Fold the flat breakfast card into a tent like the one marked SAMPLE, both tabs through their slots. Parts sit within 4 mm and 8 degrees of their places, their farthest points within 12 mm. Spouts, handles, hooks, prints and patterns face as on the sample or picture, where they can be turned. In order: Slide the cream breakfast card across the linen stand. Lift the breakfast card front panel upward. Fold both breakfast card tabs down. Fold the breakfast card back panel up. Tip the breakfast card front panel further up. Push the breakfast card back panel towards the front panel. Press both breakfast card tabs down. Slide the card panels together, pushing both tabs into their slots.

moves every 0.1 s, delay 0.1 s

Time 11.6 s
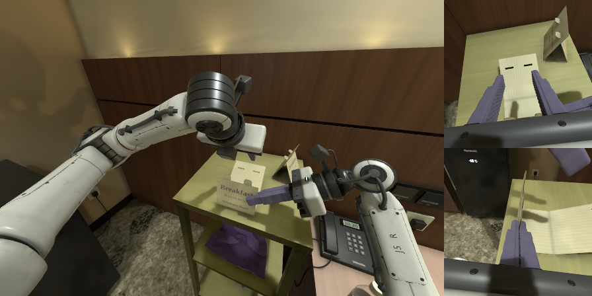C527 R517580327419553527538510592000e571592250 L515554345529568567592500460049e432539327

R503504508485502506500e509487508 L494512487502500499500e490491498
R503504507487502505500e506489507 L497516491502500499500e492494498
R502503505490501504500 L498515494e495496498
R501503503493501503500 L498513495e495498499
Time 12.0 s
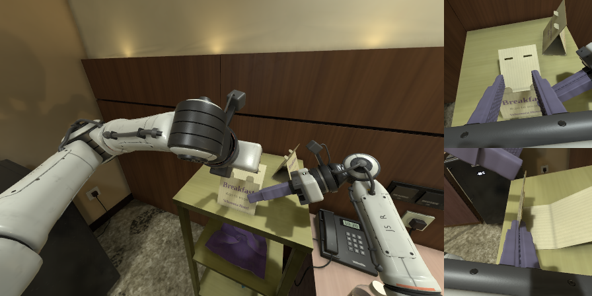C527 R519582330414549515537538585000e573586254 L512559339530565570592500460049e428534326

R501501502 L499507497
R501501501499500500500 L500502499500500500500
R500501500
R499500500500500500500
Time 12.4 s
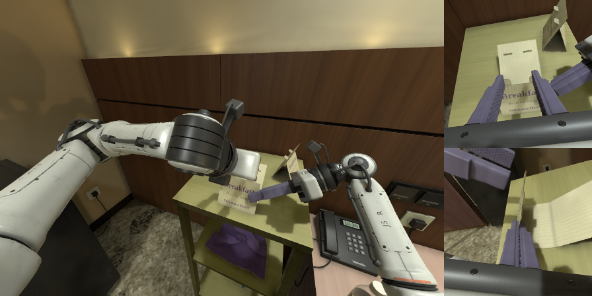C527 R519583331413548513536542583000e573584256 L512561338530564570592500460049e427534325

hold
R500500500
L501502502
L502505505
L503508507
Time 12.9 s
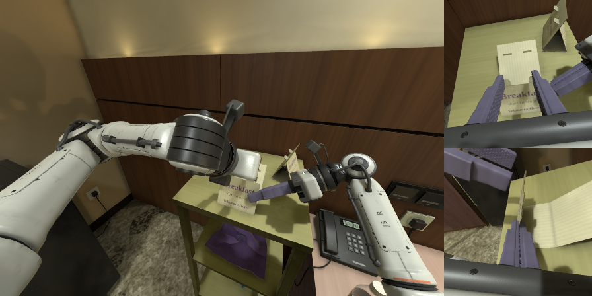C527 R519582331413548513536542583000e573584256 L512562338530564570592500460049e427534325

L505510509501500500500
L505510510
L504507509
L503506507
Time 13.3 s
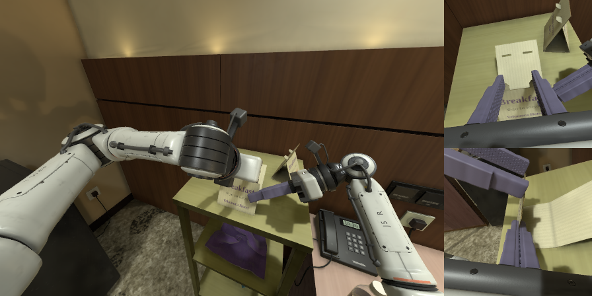C527 R519583331413548513536542583000e573584255 L514566342530564571592500460049e427537326

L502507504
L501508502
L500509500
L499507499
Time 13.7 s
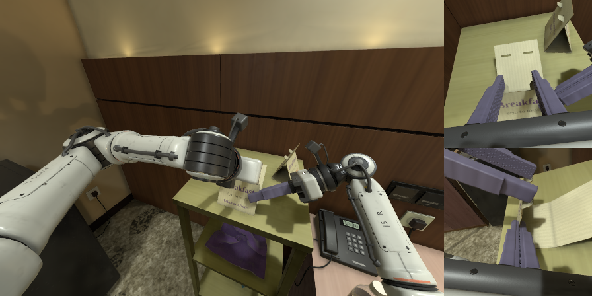C527 R519583331413548513536542583000e573585256 L515569344530564571592500460049e426538326

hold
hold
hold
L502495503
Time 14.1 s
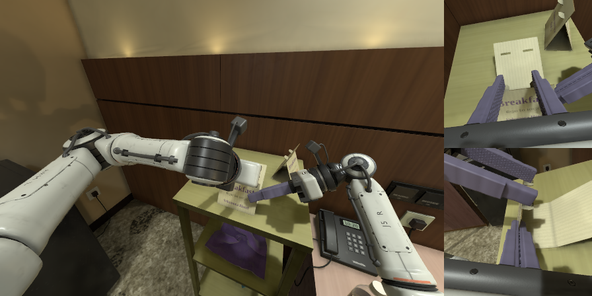C527 R519583331413548513536542583000e573585256 L514570344530564571592500460049e426539326

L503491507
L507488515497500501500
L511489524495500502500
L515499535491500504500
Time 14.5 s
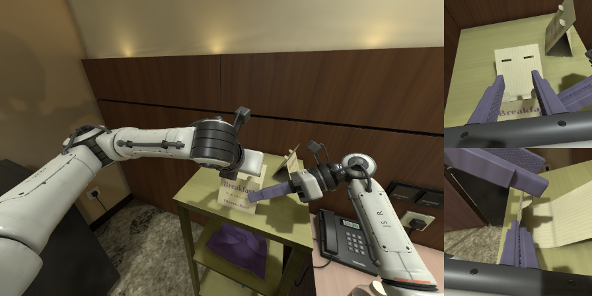C527 R519582331413548513536542583000e573585256 L516567347530565570592500460049e427538326

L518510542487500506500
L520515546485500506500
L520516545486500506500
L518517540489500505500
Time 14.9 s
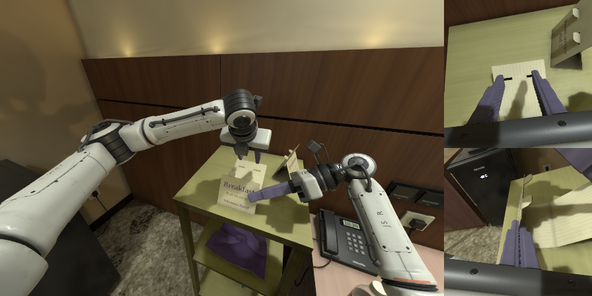C527 R519582331413548513536542583000e573585256 L525570367523581554592500461049e435537327

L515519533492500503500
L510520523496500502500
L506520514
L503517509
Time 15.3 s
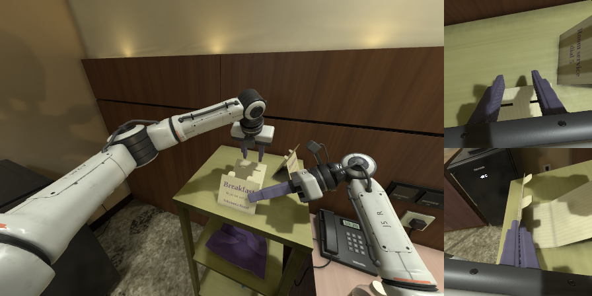C527 R519583331413548513536542583000e573585255 L530577379518588544592501461049e448537327

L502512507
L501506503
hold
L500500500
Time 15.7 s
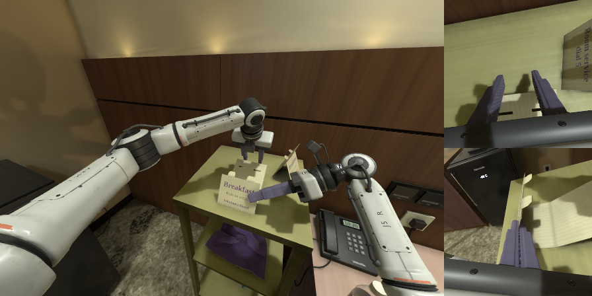C527 R519583331413548513536542583000e573585255 L531583382518587545592501461049e449540327

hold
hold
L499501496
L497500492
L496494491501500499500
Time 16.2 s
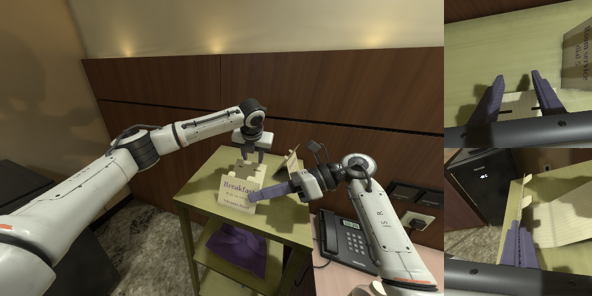C527 R519583331413548513536542583000e573584255 L531583381518587545592501461049e449540327

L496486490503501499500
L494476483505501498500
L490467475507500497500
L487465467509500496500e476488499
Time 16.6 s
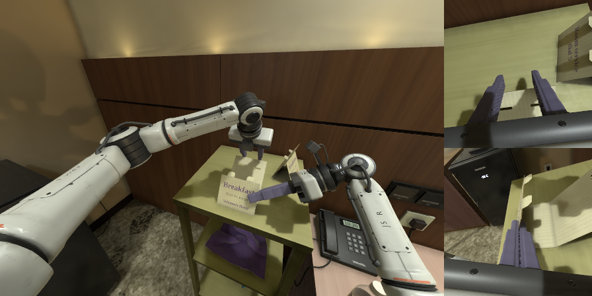C527 R519583331413548512536543583000e573585255 L528574375521583551592501461049e444539327

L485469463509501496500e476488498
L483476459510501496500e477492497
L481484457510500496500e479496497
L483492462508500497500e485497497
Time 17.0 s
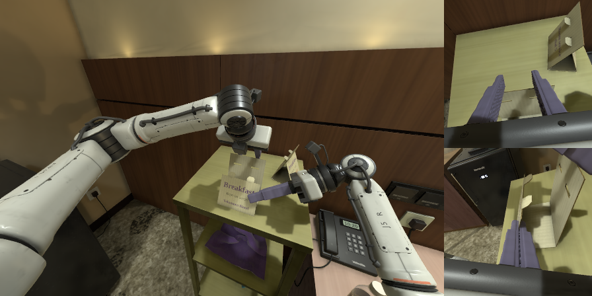C527 R519583331413548513536542583000e573585255 L521563358527573563592501460049e433534327

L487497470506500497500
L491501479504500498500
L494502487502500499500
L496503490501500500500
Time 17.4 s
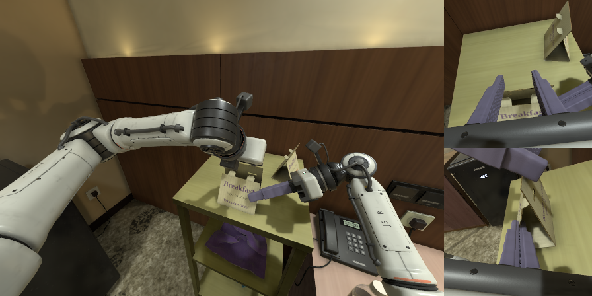C527 R519582331413548513536542583000e573584256 L516561347530565570592500460049e428534326

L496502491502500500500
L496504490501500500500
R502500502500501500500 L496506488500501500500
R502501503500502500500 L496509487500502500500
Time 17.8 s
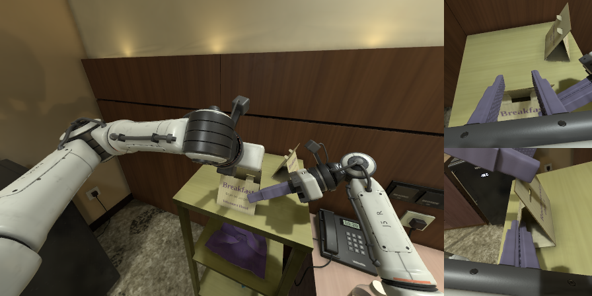C527 R518582330414549513535541584000e573585256 L515560344530562573592500462049e427534326

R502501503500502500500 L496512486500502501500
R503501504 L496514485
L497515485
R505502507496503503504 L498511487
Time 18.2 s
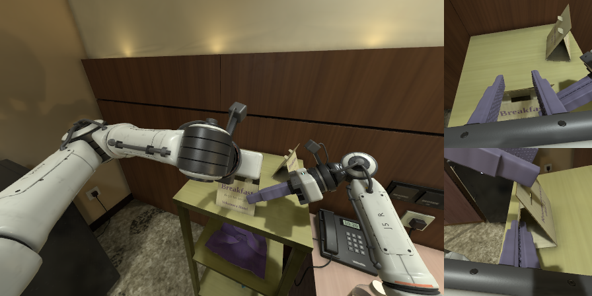C527 R518582329414550513535537586001e573585255 L513561342529559576593500463049e428534326

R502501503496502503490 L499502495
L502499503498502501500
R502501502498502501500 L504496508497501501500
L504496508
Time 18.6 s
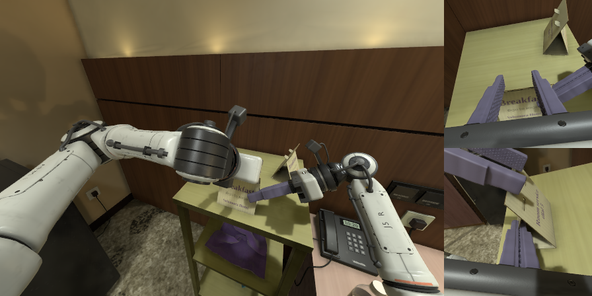C527 R519582330414549514536539585000e573585255 L513563340531561573592501461049e427535326

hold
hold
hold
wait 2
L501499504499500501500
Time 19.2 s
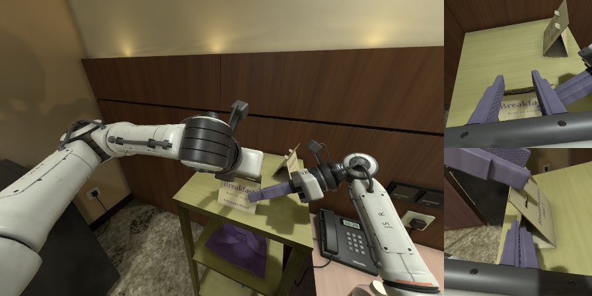C527 R519582331414549514536540584000e573585255 L514562342531562572592500461049e427534326

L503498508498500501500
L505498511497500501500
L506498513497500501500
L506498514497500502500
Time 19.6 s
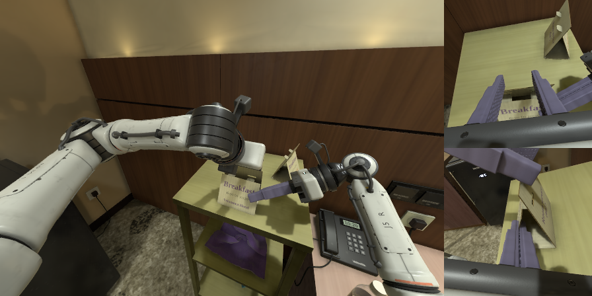C527 R519582331414549514536540584000e573585255 L516561346529565570592501461049e428534326

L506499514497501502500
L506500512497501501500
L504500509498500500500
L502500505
